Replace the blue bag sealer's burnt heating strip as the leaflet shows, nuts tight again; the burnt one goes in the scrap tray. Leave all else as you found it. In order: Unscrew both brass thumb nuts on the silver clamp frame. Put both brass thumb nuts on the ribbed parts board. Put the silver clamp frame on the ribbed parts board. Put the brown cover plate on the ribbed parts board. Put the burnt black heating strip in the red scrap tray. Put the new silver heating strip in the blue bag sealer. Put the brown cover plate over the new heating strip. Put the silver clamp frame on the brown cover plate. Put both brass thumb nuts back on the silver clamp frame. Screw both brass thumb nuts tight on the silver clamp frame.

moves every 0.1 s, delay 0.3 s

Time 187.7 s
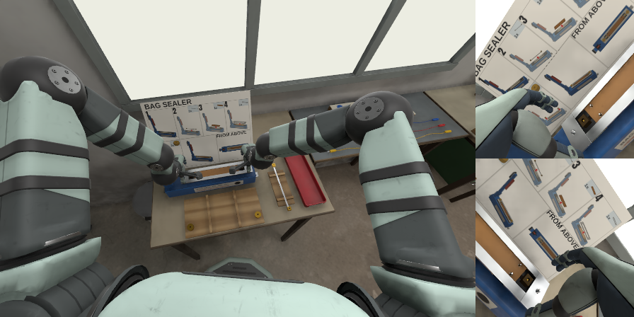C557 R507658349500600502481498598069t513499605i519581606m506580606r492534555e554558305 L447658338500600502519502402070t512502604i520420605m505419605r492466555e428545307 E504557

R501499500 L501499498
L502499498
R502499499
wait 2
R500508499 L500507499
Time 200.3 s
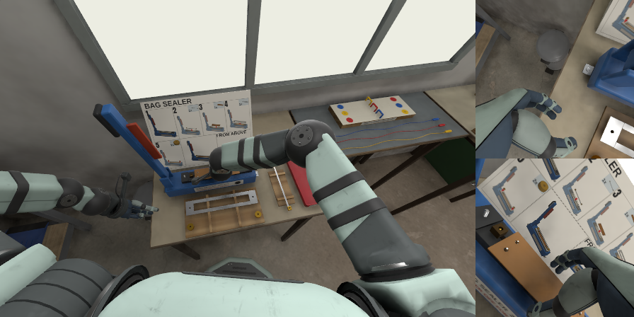C557 R478667345500600502481498598058t513503605i520574605m505573605r492534556e532573304 L424665304577564505564425483040t513487604i520435605m505435605r492466556e381554271 E504557

Rt500503500i500495500m500495500
Rt500503500i500495500m500495500
Rt500499500i500495500m501500500
Ri500498500m500501500
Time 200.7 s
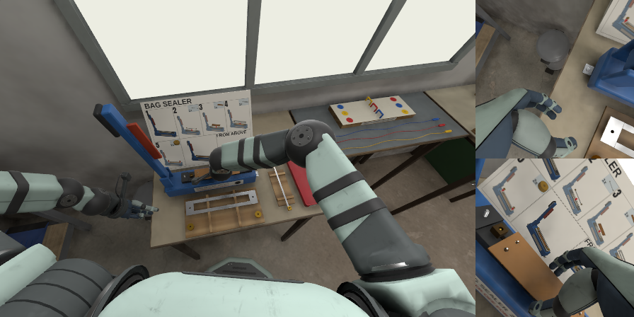C557 R478667345500600502481498598050t513506605i520569605m505568605r492534556e532573304 L424665304577564505564425483040t513487604i520435605m505435605r492466556e381554271 E504557

Rt500504500m500498500r500500499
Rt500505500r500500498
Rr500500497
Rt500505500i500498500m500497499
Rr500500498
R501498499r500501498
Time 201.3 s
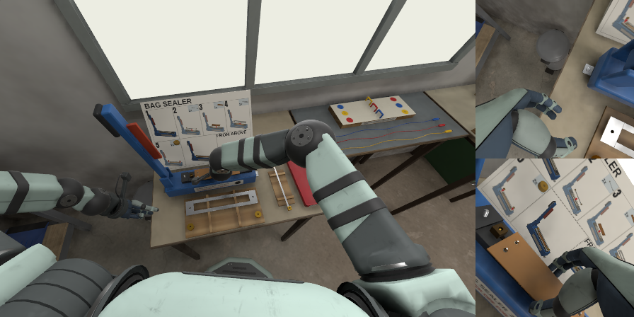C557 R478667345500600502481498598047t513506605i520566606m505566606r492534554e532573304 L424665304577564505564425483040t513487604i520435605m505435605r492466556e381554271 E504557

R501497499
R501495499
R501494499
R501494499
R501495499
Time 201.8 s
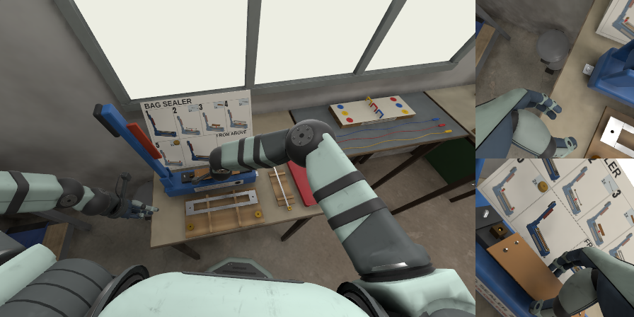C557 R478666345500600502481498598047t513506605i520566606m505566605r492535551e532572304 L424665304577564505564425483040t513487604i520435605m505435605r492466556e381554271 E504557

hold
hold
hold
R500499499
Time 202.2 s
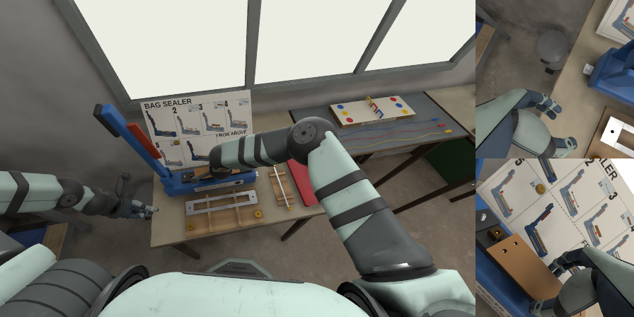C557 R478664345500600502481498598047t513506605i520566606m505566605r492535551e532571304 L424665304577564505564425483040t513487604i520435605m505435605r492466556e381554271 E504557

R500498500
hold
R501497499500500501500
R501496499
R501496499500500501500
hold
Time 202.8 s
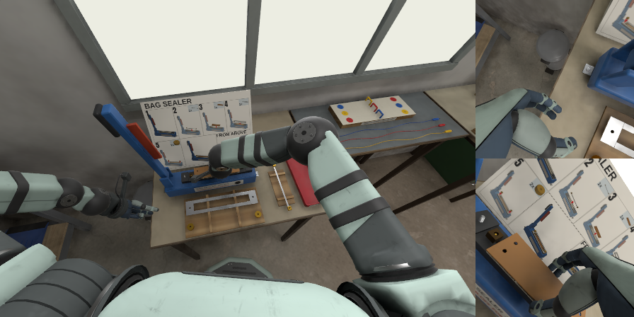C557 R478664345500600502481498598047t513506605i520566606m505566605r492535551e533571304 L424665304577564505564425483040t513487604i520435605m505435605r492466556e381554271 E504557

hold
hold
R501498499
R502497497
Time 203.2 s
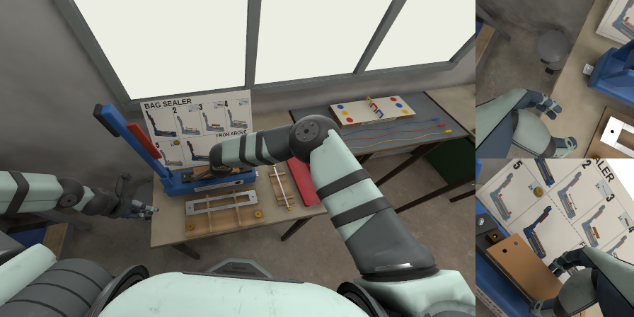C557 R477663345498600502481498598047t513506605i520566606m505566605r492535551e533570304 L424665304577564505564425483040t513487604i520435605m505435605r492466556e381554271 E504557

R503497491
R505498483
R506499475500500501500
R507498469
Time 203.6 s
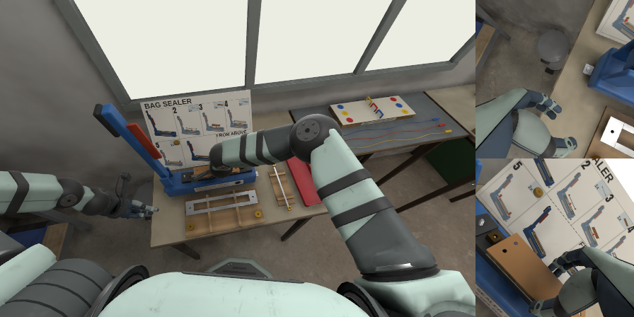C557 R478662343498600502481498598047t513506605i520566606m505566605r492535551e533569304 L424665304577564505564425483040t513487604i520435605m505435605r492466556e381554271 E504557

R509498462
R510498457e500501501
R510499455499500500500e498503500
R510502455499500501500e493506500
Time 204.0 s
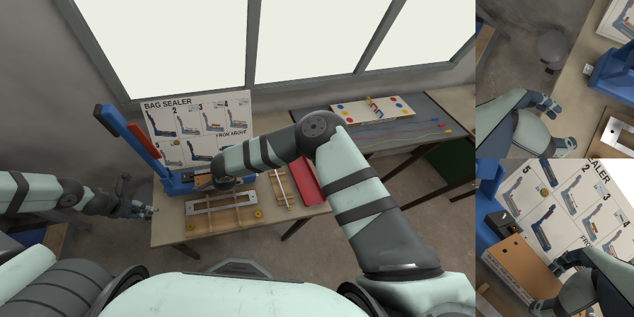C557 R480662331497600502481498598047t513506605i520566606m505566605r492535551e535567305 L424665304577564505564425483040t513487604i520435605m505435605r492466556e381554271 E504557

R509511458e488514498
R508520462
R506527471e487528496
R504530480e498537496
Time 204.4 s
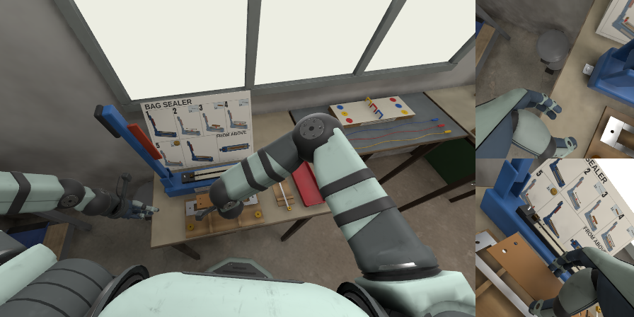C557 R484664312496600501481498598047t513506605i520566606m505566605r492535551e533571304 L423665304577564505564425483040t513487604i520435605m505435605r492466556e380554272 E504557

R503528486e502534496
R503522490e504527496
R502516492e505520497
R502513493e505516498
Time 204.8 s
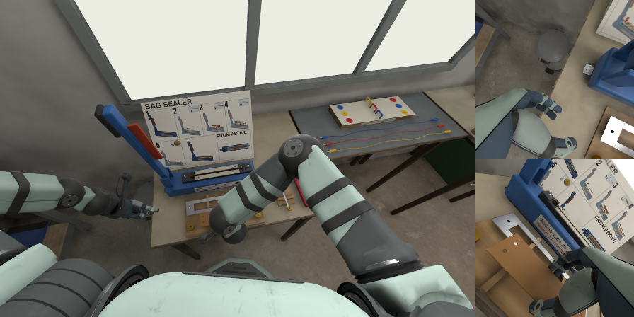C557 R486677302497600501481498598047t513506605i520566606m505566605r492535551e530585303 L424666304577564505564425483040t513487604i520435605m505435605r492466556e381554272 E504557

R502510495e505513498
R501507496500501501500t501505500e505510499
Re503505499
hold
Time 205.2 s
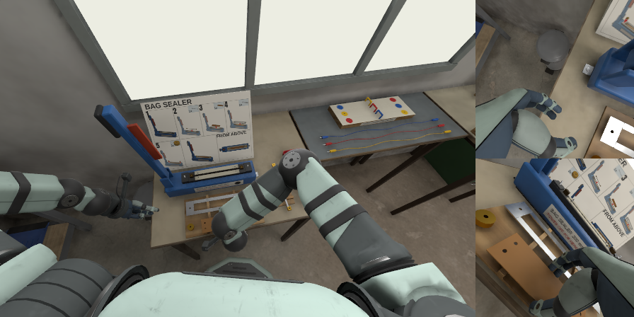C557 R487683300497600501481498598047t513506605i520566606m505566605r492535551e532593301 L423666304577564505564425483040t513487604i520435605m505435605r492466556e381554272 E504557

R501500499
hold
hold
Rt500503500m500498500 L506496502500506505500t500502500i500498500m500498500
Rt500501500i500499500m500499500 L511492506501512511500
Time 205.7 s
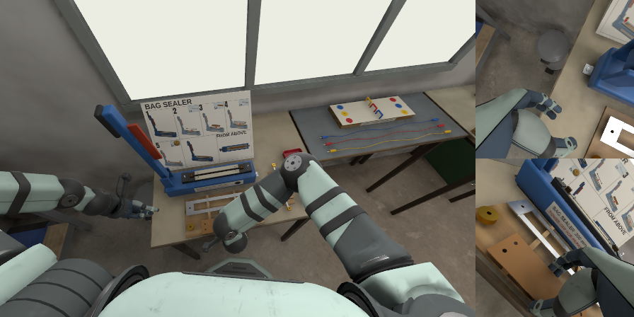C557 R486684299496600501482498598047t513506605i520566606m506566605r492535551e533595301 L424666304577564505564425483040t513487604i520435605m505435605r492466556e380554272 E504557

Rt500499500i500501500m500501500 L515491507501513513500t500505500i500495500m500495500
R502499500 L515492507501513512500t500502500i500499500m500499500
R502493500500500501500t500499500i500502500m500501500 L514493506501514512500t500504500i500496500m500496500
R502486500500500502500t500499500m500501500 L513492506501514512500t500501500i500499500m500499500
